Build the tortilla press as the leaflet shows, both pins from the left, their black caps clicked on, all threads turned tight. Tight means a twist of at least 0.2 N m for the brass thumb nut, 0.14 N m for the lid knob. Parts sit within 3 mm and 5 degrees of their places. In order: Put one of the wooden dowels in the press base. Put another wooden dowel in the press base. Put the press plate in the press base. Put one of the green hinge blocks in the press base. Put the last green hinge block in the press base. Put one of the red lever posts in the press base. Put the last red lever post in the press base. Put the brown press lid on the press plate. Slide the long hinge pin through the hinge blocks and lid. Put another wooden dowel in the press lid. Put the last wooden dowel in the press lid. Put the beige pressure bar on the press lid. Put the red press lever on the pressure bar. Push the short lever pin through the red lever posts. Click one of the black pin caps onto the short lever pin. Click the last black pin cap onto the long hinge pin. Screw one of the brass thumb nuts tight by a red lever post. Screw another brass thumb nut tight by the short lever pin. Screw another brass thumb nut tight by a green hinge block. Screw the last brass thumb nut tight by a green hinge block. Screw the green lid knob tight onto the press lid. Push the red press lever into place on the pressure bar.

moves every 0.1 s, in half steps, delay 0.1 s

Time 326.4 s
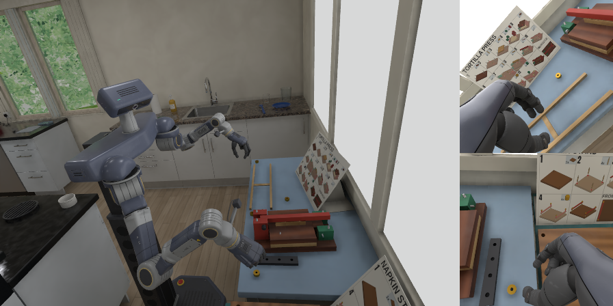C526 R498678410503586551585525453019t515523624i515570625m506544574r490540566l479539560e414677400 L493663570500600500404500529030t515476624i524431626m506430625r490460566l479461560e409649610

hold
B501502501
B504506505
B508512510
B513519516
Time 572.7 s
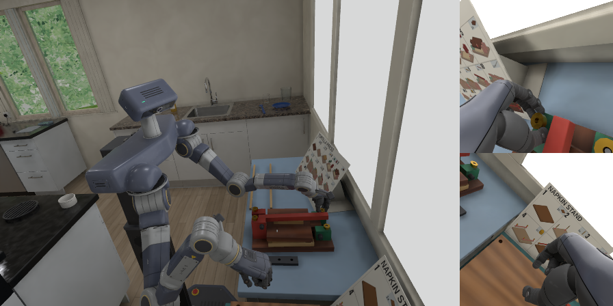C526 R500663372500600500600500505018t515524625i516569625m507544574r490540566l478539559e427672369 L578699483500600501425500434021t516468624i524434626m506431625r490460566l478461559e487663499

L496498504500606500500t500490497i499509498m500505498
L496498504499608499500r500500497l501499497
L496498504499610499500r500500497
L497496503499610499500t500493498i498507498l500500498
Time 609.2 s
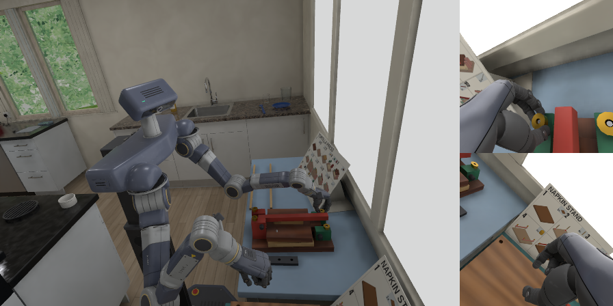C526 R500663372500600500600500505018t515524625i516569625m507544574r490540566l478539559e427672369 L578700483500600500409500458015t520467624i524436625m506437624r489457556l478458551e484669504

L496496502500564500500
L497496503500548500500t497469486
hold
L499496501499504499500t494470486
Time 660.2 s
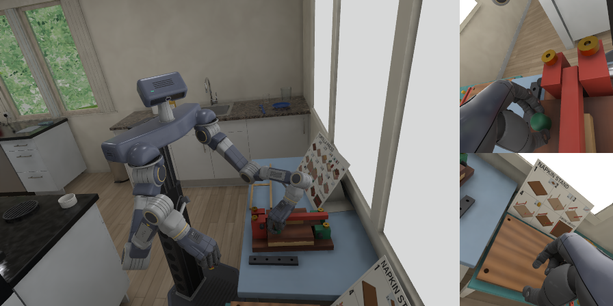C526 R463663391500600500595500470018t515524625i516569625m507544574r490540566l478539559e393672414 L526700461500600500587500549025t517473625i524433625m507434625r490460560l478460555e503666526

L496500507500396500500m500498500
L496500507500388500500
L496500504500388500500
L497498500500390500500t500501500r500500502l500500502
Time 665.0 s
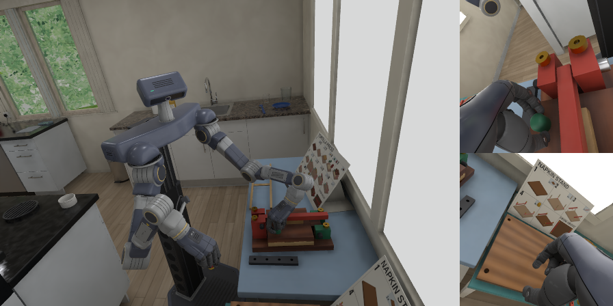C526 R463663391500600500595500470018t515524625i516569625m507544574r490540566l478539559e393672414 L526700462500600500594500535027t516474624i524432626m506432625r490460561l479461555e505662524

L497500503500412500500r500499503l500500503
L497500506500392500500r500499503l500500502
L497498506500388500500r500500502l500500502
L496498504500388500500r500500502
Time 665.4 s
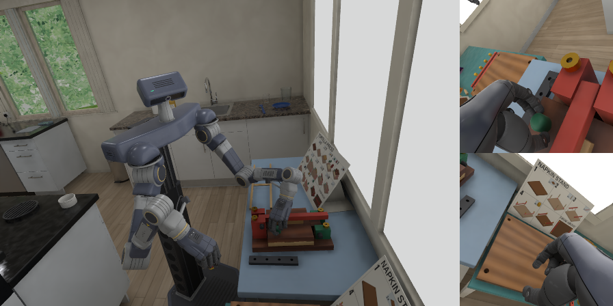C526 R463663391500600500595500470018t515524625i516569625m507544574r490540566l478539559e393672414 L526700462500600500544500590029t515475624i524431626m506432625r490460565l478461558e493678535

L496498502500390500500
L497498500500390500500l501500501
L497498500500390500500t500496500i499506500m500505500
L496498502500390500500t500495500i499507500
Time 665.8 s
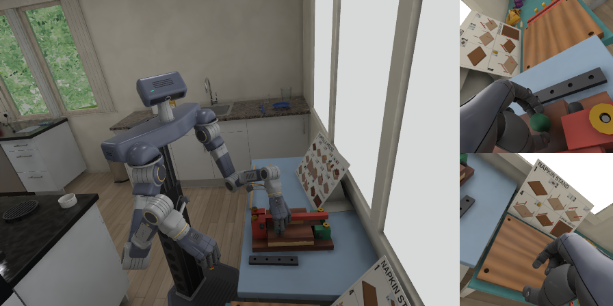C526 R463663391500600500595500470018t515524625i516569625m507544574r490540566l478539559e393672414 L525700462500600501473499596029t515475624i524432626m506432626r490460566l479461559e481685540

L496498502500396500500t500495500i500507500m500506500
L499498501499434499500t500495500i500501499m500500499
L500500503499484499500t500496499i499504498m500504498
L500500506501542501500t501492497i499505498m499506497r500500498l500500498
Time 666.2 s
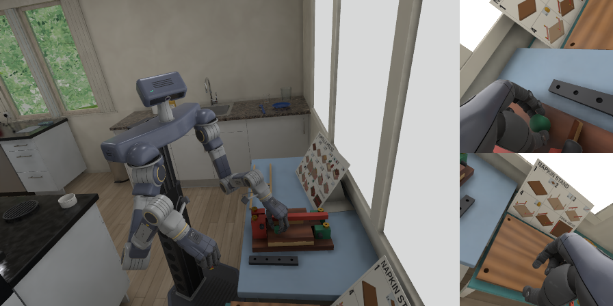C526 R463663391500600500595500470018t515524625i516569625m507544574r490540566l478539559e393672414 L525700461500600500424500565022t515472625i524436626m507433626r490460566l479461560e474687539

L500500506503588500500i499506499r500500497
L502500504500608500500t500492498i499507499m500507498l501500497
L502498504499614499500t499490498i499507498m500506498r500500497
L503498503499614499500t499489497i499507498m500506498r500500497l501500498
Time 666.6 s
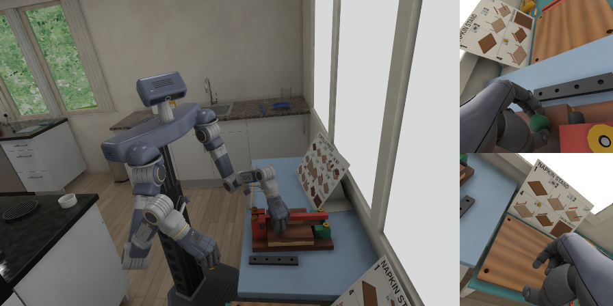C526 R463663391500600500595500470018t515524625i516569625m507544574r490540566l478539559e394672414 L525700462500600501487499599021t516472624i524437626m506435625r490460563l479461557e482685540

L503498503499614501500r500500497l500500498
L503498503499614501500r500500497l500500498
L504498501499614501500t499491498i499504499m500504499
L503498500499614501500t500497500i500501500m500501500r500500501l501500500
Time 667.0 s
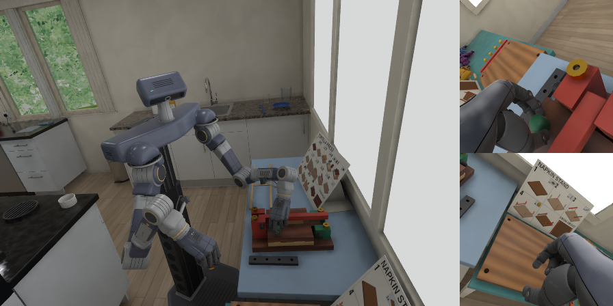C526 R463663391500600500595500470018t515524625i516569625m507544574r490540566l478539559e393672414 L525700462500600501557499582020t516472624i524437626m506435625r490460560l479461554e494677535

L503498500497598500500t500501500i500499500m500499500l500500501
L501498501497520500500t499502500i500498500m500498500
L500498503500436500500t499503500i500498500m500496500l500500501
L497498506500396500500i500498500m500497500
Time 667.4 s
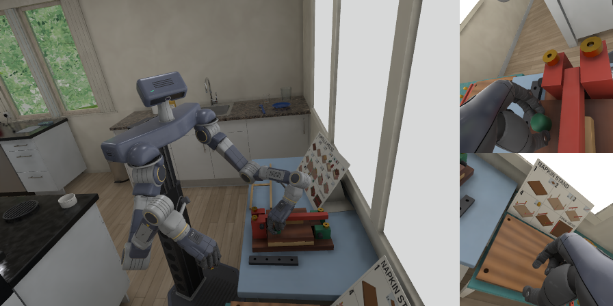C526 R463663391500600500595500470018t515524625i516569625m507544574r490540566l478539559e393672414 L526700461500600500583500556025t516474624i524434626m506434625r491460561l479461555e503666528

L496496507499390501500t500502500
L496498504500390500500t500501500i500497500r500500501l500500501
L497498500500388500500r500500502l500500502
L497498500500388500500i499499499
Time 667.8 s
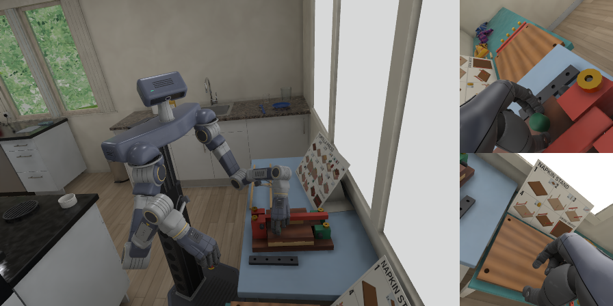C526 R463663391500600500595500470018t515524625i516569625m507544574r490540566l478539559e393672414 L525700462500600501515499599029t516476624i524432626m506431625r491460562l479461556e489680538

L497498500500390500500t499495500i499507499m500505500r500500504l500500503
L497498500500390500500
L497498500499396499500t499495500i500505500m500505500
L499498501499434499500i500499500m500501500
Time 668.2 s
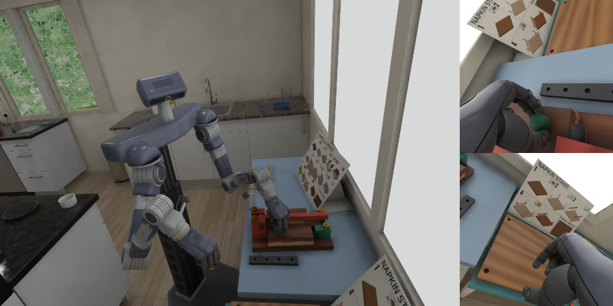C526 R463663391500600500595500470018t515524625i516569625m507544574r490540566l478539559e393672414 L525700461500600500430500572023t515472625i524435626m506433626r491460566l479461559e475687540

L499498504500484500500t501496499i499502499m500504498r499500500
L500500506503542500500t501492497i499504498m500506497r499500497l500500498
L502500507501588499500t501491497i499506498m500507497r500500497l501500497
L502500504500610500500t500490497m500507497r500500497
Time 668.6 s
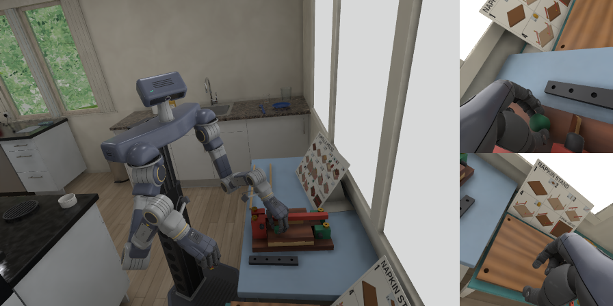C526 R463663391500600500595500470018t515524625i516569625m507544574r490540566l478539559e394672414 L525700462500600501440499580021t516471624i524435625m506434625r490460565l478461558e475687540

L502498504500614500500i499506499r500500497l501499498
L502498504499614501500t499490498r500500497l501500498
L503498503499614501500r500500497l500500498
L503498503497612500500
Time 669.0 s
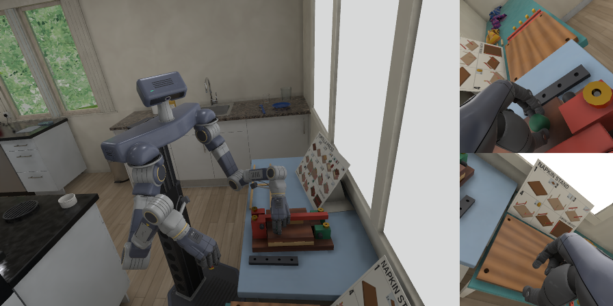C526 R463663391500600500595500470018t515524625i516569625m507544574r490540566l478539559e393672414 L525700462500600501529499596021t517471624i523436625m507435625r490460561l479460555e490680537

L501498501497612500500t499492498i500504499m500505499l500500499
L501498501499614501500t499497500i500501500m500502500r500500501
L503498500499598501500t500501500i500499500m500499500l501500501
L500498500499520501500t500502500i500498500m500498500
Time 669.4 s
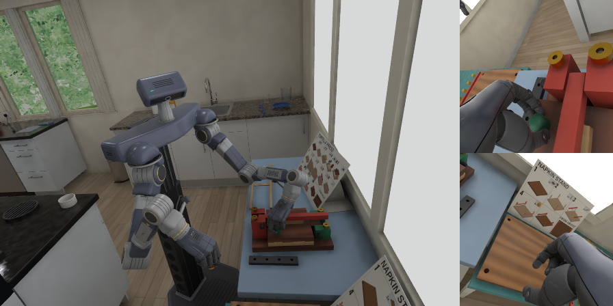C526 R463663391500600500595500470018t515524625i516569625m507544574r490540566l478539559e393672414 L526700462500600501585500553022t517471625i524435626m507434626r490460560l479460554e502669530

L497498503500438500500t499503500i499498500m500497500
L499498507499398499500m500498500
L497498506499390499500i500499500
L496498504500388500500i500499500
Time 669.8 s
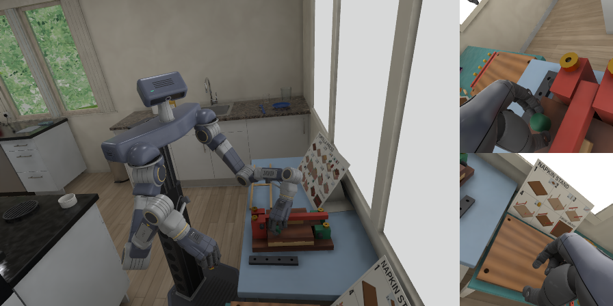C526 R463663391500600500595500470018t515524625i516569625m507544574r490540566l478539559e393672414 L526700462500600500545499589028t517474625i523432626m507431625r490460561l479460555e494677536

L497498500500388500500
L497498500499390501500
L496498502499390501500t498495500i500505500m500505500r500499505l500501504
L497498503500388500500t498494500i500506500
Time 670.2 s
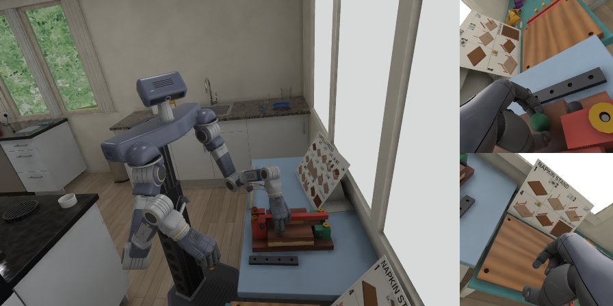C526 R463663391500600500595500470018t515524625i516569625m507544574r490540566l478539559e393672414 L525700462499600500473500596028t517475625i523432626m507431625r490460561l479460555e482685541

L499498501501396499500t499494500i500501500m500502500
L499498501500436497500t500499499i500503499m499502499
L500498503499484499500t501495498i499505498m499505498r500500499
L502500504501542501500t502490497i499507498m499507497r500500497l500499498
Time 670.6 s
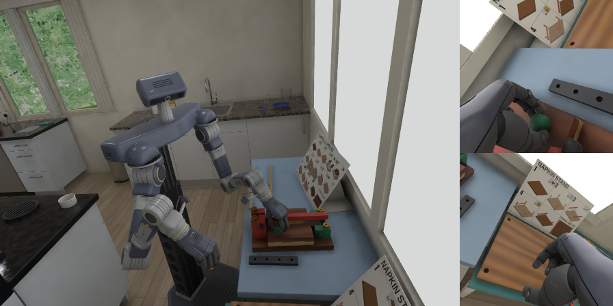C526 R463663391500600500595500470018t515524625i516569625m507544574r490540566l478539559e394672414 L525700462500600500425500566023t515472624i524435626m506433626r490459566l479461559e475687540

L500500506501588501500t502487496i499507498m500507497l501500497
L500498506500608500500m500506498r500500497l501500497
L500498503499612499500t500488497r500500497l501500498
L500498503499614499500t499489497i499508498l500500498
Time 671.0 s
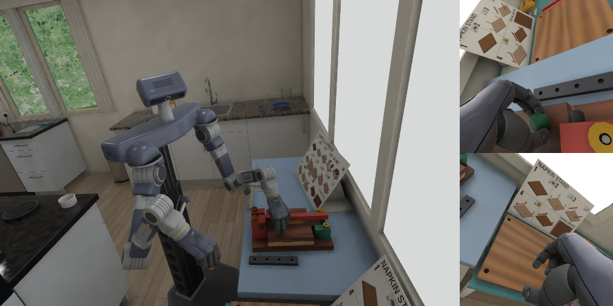C526 R463663391500600500595500470018t515524625i516569625m507544574r490540566l478539559e394672414 L525700462500600501477499597021t516470624i524435625m506434625r490460562l479461556e479686541

L500498503499614501500r500500497l500500498
L501498501499614501500
L501498501499612501500t500491498i499505499m500504499l500500499
L501498501500612500500t500497500i500501500m500501500r500500501
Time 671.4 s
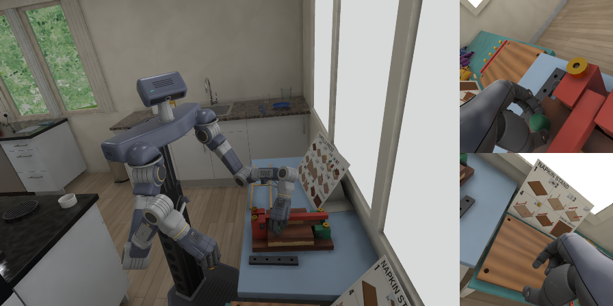C526 R463663391500600500595500470018t515524625i516569625m507544574r490540566l478539559e393672414 L526700462500600500566500575021t516471624i524435625m506435625r491460559l479461554e499673534

L500498500500604500500t500501500i500499500m500499500l500500501
L499496501499564501500t500502500i500498500m500498500
L499496504499522501500t500503500i500497500m500496500
L499498504499504499500m500498500
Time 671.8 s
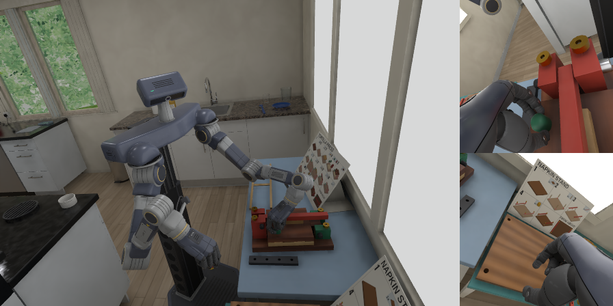C526 R463663391500600500595500470018t515524625i516569625m507544574r490540566l478539559e393672414 L526700462499600500594501534026t516473625i524433626m506432625r491460561l479461555e506662526

hold
L499500501500492500500t499501500r500500502l500500502
L499502501500452500500r499499503
L499502501500412500500r499499503
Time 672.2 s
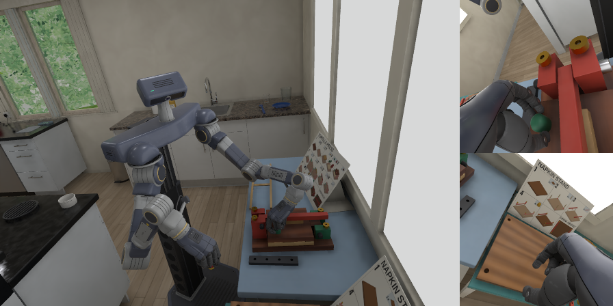C526 R463663391500600500595500470018t515524625i516569625m507544574r490540566l478539559e393672414 L526700461500600500592500540028t516475625i524431626m506431625r491460562l479461556e506662526

L497500503500392500500r500500502l500500502
L497498503500388500500r500500502
L497498503500388500500l500500502
L497498503500390500500r500500502
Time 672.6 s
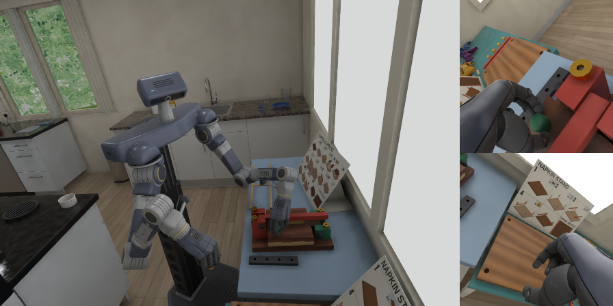C526 R463663391500600500595500470018t515524625i516569625m507544574r490540566l478539559e393672414 L525700462500600501525499597028t515475625i524431626m506431625r490459565l478461558e490680539

L496498502500390500500
L497498500500388500500t500495500i500505500m500504500l501500501
L497500500499388499500t500494500i500506500m500505500
L497498500499398499500i500506500m500505500
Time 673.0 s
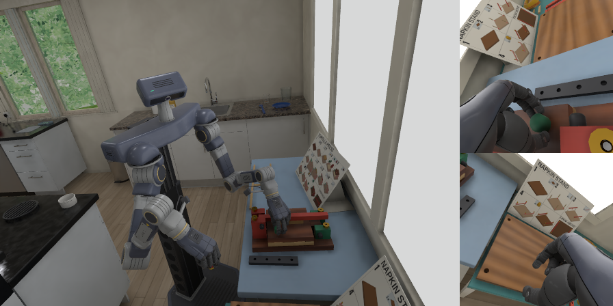C526 R463663391500600500595500470018t515524625i516569625m507544574r490540566l478539559e393672414 L525700462499600501453499589024t515473625i524434626m506433625r490459566l479461559e479686542

L497498500499436499500t500498499i499502499m500501499
L499500501500484500500t501494498i499503499m500503498r500500499l500500499
L499500504503542500500t502489497i499504498m500505497r500500497l500500497
L500500506503588500500t502491498i499504499m500505498
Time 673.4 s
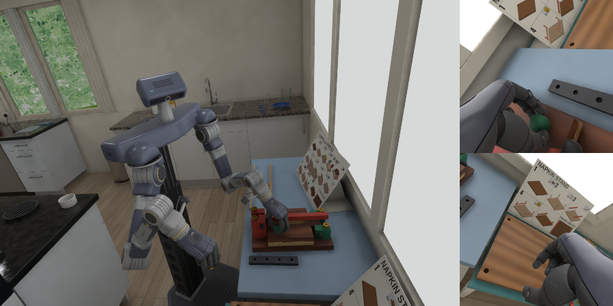C526 R463663391500600500595500470018t515524625i516569625m507544574r490540566l478539559e394672414 L525700461500600500428500569022t515472624i524436625m506434625r490459566l479461559e475687540

L502498504500608500500t500491498r500500497l501500497
L503498503499612501500t499491498i499505499m500505499r500500497l501499497
L501498501499614501500t499490497m500506498r500500497
L501498501497614500500t499489497i499506498r500500497l500500498e574456468
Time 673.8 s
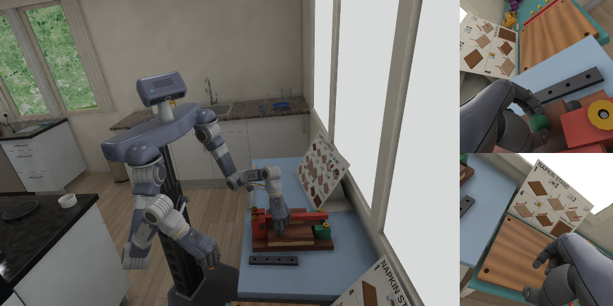C526 R463663391500600500595500470018t515524625i516569625m507544574r490540566l478539559e394672414 L525700462500600501508499600021t517471624i524436625m506435625r490459561l479460555e487682540

L501498501497614500500t498488497r500500497l500500498
L503498500500612500500t498491498i500504499m500504499r500500498
L503498500500612500500t499497499i500501500m500501500r500500501l500499500
L501496499499598501500t500501500i500499500m500499500l500500501
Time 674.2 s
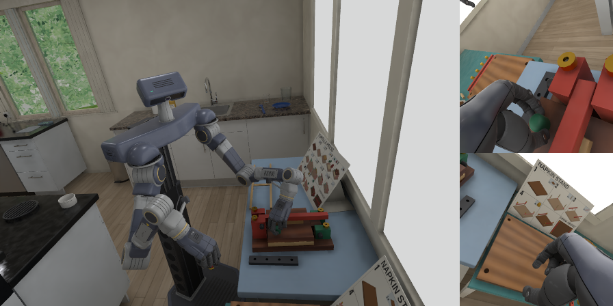C526 R463663391500600500595500470018t515524625i516569625m507544574r490540566l478539559e394672414 L526700462501600501580499560021t517471624i524436625m506435625r490460559l479460553e502669530

L500498500499520501500t500502500i499498500m500498500
L497498503500438500500t500503500i499497500m500497500
L496498507500398500500
L496496507500388500500i500499500
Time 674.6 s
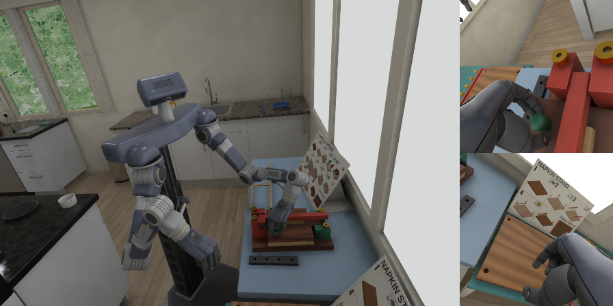C526 R463663391500600500595500470018t515524625i516569625m507544574r490540566l478539559e393672414 L526700461500600501563499578028t517475624i523432626m506432625r490460561l479460554e498674534

L496498504500388500500t499500500i500499500r500500502l500500502
L497498500500390500500t499500500r500500503l501501502
L497498500499390499500r500500502l501501502
L497498500499388499500t499496500i500505500m500504500r500500504l500500504
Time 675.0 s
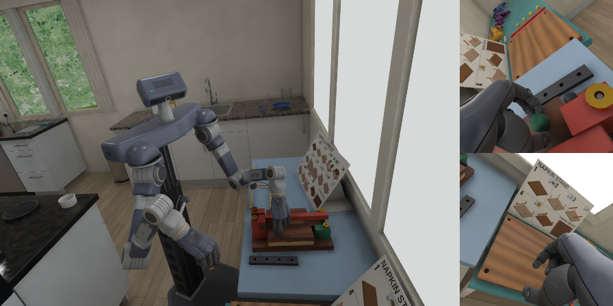C526 R463663391500600500595500470018t515524625i516569625m507544574r490540566l478539559e393672414 L525700462500600501494499600029t516475624i523432626m506431625r491460563l479461556e486683540

L496500502500388500500t499495500m500505500
L497498500500398500500t499495500i500506500m500505500
L499498501499436499500t500495500i500500499m500500499l500500501
L500498503499484499500t500497499i500503499m500504498
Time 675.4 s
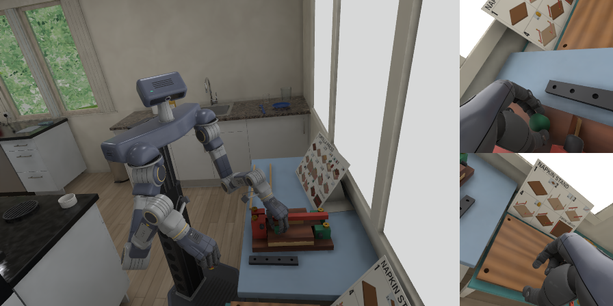C526 R463663391500600500595500470018t515524625i516569625m507544574r490540566l478539559e394672414 L525700461500600500425500566022t515472625i524435626m506433626r491460566l479461559e475687540

L500500506501542501500t501492498i499505499m500506498r500500498l500500498
L500500506501588501500t501489496i499507498m500508497r500500497l501500497
L502500504500608500500t500490497i499507498
L502500504500612500500r500500497l501499497
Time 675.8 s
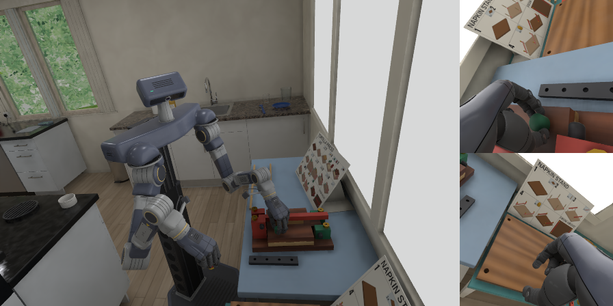C526 R463663391500600500595500470018t515524625i516569625m507544574r490540566l478539559e394672414 L525700462500600501467499594020t516470624i524436625m506434625r491460564l479461557e480686541

L502498504500614500500m500506498r499500497
L503498503497614500500l500500498
L501498501497614500500r500500497l500500498
L501498501499614501500t499492498i499504499m500504499
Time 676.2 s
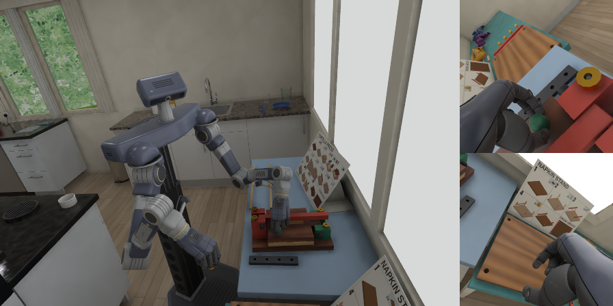C526 R463663391500600500595500470018t515524625i516569625m507544574r490540566l478539559e394672414 L525700462500600501539499592020t517471624i524436625m507435625r490460561l479460555e491680538

L501498501500614500500t499497500i500501500m500501500r500499500l500499500
L500498500499598501500t500501500i500499500m500499500r500500502l500500501
L500498500499520501500t500502500i500498500m500498500
L499498501500436500500t499503500i500497500m500497500
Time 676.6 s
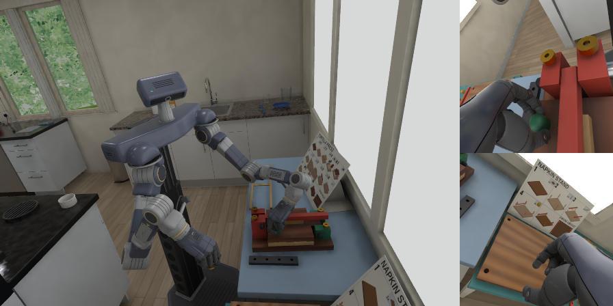C526 R463663391500600500595500470018t515524625i516569625m507544574r490540566l478539559e393672414 L526700461500600500587500549024t517473625i524434626m507434625r490460561l479460554e504665528

L497498506500396500500m500498500
L496498507497390500500
L496498504499390499500i500499500r500500502l500500502
L497498503500388500500t499501500
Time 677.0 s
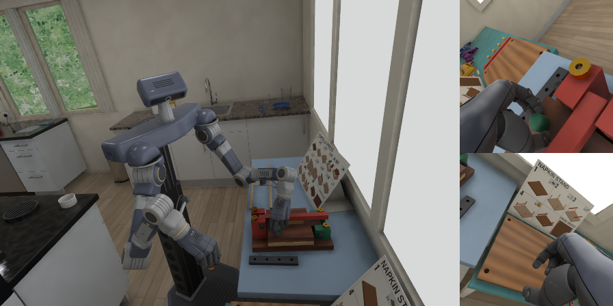C526 R463663391500600500595500470018t515524625i516569625m507544574r490540566l478539559e393672414 L525700462500600500525500597028t517475625i524432626m507431625r490460562l479460555e490681539

L497498500500388500500r500500502
L497498500500390500500t498495500i499505500m500504500r500500503l500501504
L497498500500390500500i499506500m499500500
L497498500500396500500t499494500i500506500
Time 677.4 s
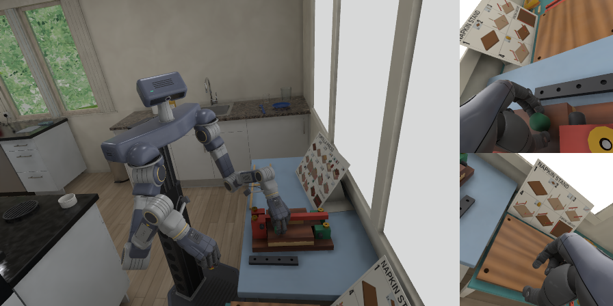C526 R463663391500600500595500470018t515524625i516569625m507544574r490540566l478539559e394672414 L525700462500600500454499589025t515473625i524433626m507433625r490460565l478461558e479686542

L499498501499434499500t500499500i500502500m500501500
L500498503499484499500t501496499i499504499m500505499l501500499
L500500506500542500500t502491497i499505498m500506498r500500498l501500497
L502500507501588501500t502490497i499506498r500500497
